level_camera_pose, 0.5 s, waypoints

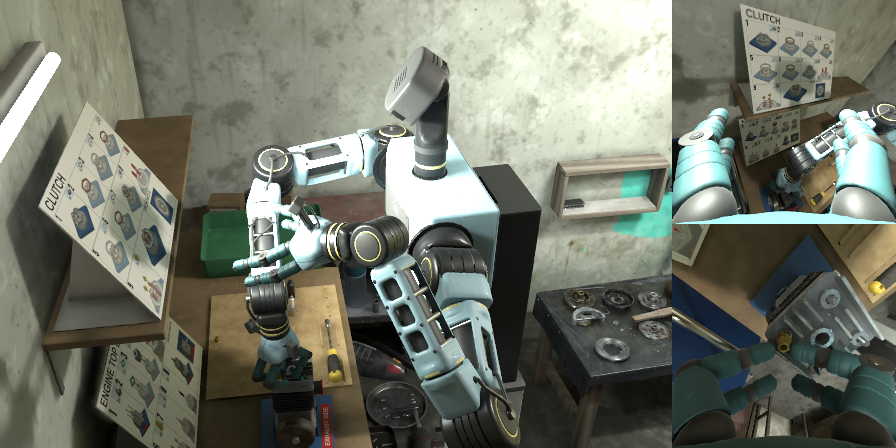R -142 1097 1065, 7 100 -6, 65 0 76, 13, tips 19 -15 109, 19 14 109, -19 15 109, -19 -15 109. L -136 665 953, -82 32 47, 41 -24 88, 112, tips 19 66 131, 19 -66 131, -19 -66 131, -19 66 131. Base. Camera 1305, -2 55 83, 100 3 0
R464774516507600494565500576013t500500500i500500500m500500500r500500500 L466666488418532547541476588112t500500500i500500500m500500500r500500500 B500500500

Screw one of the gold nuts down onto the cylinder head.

R465775516508600494564500577003t500505500i500495500m500495500r500505500 L466666488418532547541477588112
